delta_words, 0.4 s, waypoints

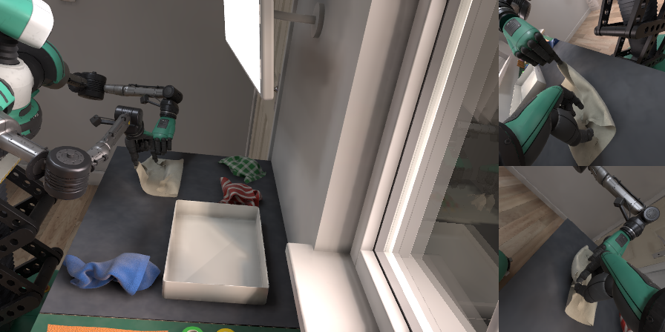R -271 714 1398, 10 99 1, -1 -1 100, 0, tips 15 39 124, 17 53 125, 7 45 64, -11 43 57, -22 41 52. L -222 766 1559, 8 100 2, 22 -3 97, 28, tips 15 -16 124, 15 -74 125, 6 -44 74, -10 -40 66, -21 -39 60. Base. Camera 808, 6 44 90, 99 -13 0

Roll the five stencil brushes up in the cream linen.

R away 1t500506498i501495498m500500499r500500500l500500500 L down 20 near 2 tipaway 1 cw 2 close 9t500493500i500505500l500500500 B500501500
